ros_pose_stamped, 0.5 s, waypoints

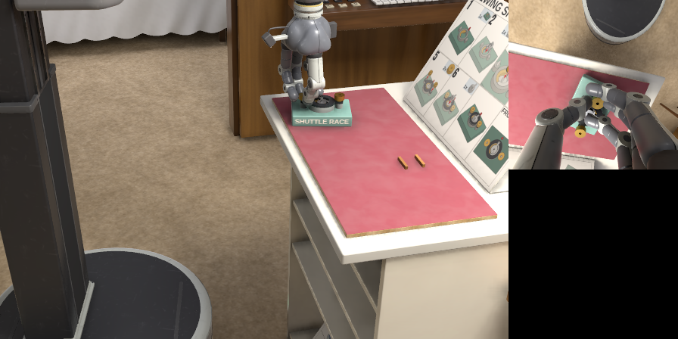R 527 -8 72, 0 0 -100, -34 94 0, 16, tips 0 -13 177, 30 -4 167, 0 27 178, -30 -4 167. Base. Camera 387 -1414 717, 2 86 -51, 100 -2 -1
pose: {position: {x: 0.5273, y: -0.0081, z: 0.0723}, orientation: {x: -0.175, y: 0.985, z: -0.002, w: 0.001}}
gripper: {position: 0.0163}
thumb: {thumb_x: 0.0000, thumb_y: -0.0129, thumb_z: 0.1767}
index: {index_x: 0.0303, index_y: -0.0035, index_z: 0.1669}
middle: {middle_x: 0.0000, middle_y: 0.0267, middle_z: 0.1777}
ring: {ring_x: -0.0303, ring_y: -0.0040, ring_z: 0.1671}
base: {forward: 0.0000, left: 0.0000, turn_left: 0.000}

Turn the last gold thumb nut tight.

pose: {position: {x: 0.5236, y: -0.0082, z: 0.0728}, orientation: {x: 0.119, y: 0.993, z: 0.002, w: -0.001}}
gripper: {position: 0.0004}
thumb: {thumb_x: 0.0000, thumb_y: 0.0087, thumb_z: 0.1657}
index: {index_x: 0.0303, index_y: -0.0032, index_z: 0.1677}
middle: {middle_x: 0.0000, middle_y: 0.0075, middle_z: 0.1714}
ring: {ring_x: -0.0303, ring_y: -0.0032, ring_z: 0.1672}
base: {forward: -0.0001, left: 0.0000, turn_left: 0.000}
